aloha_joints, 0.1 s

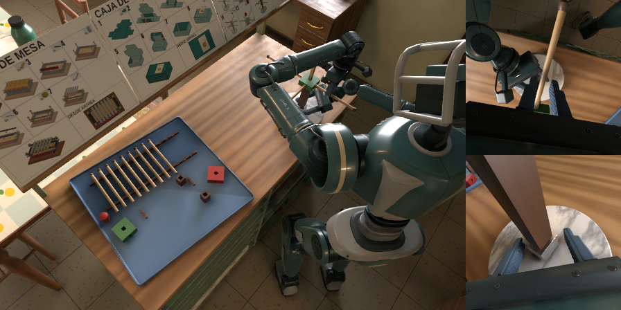R joints 50 12 -67 70 96 -46 -59, 497 119 860, 3 85 -52, 100 -4 0, 67. L joints 88 24 -79 102 -91 101 -60, 426 57 1027, 1 1 -100, -68 73 0, 22. Torso joints 411. Base. Camera -382 544 1916, 53 -10 -84, -11 -99 4
[1.536, 0.425, -1.379, 1.772, -1.580, 1.757, -1.048, 0.20, 0.871, 0.217, -1.162, 1.220, 1.678, -0.798, -1.024, 0.60, 0.411, 0.000, 0.000, 0.000]

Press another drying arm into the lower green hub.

[1.616, 0.476, -1.379, 1.844, -1.466, 1.747, -0.938, 0.20, 0.869, 0.204, -1.197, 1.179, 1.649, -0.797, -1.025, 0.60, 0.410, 0.000, 0.000, 0.000]
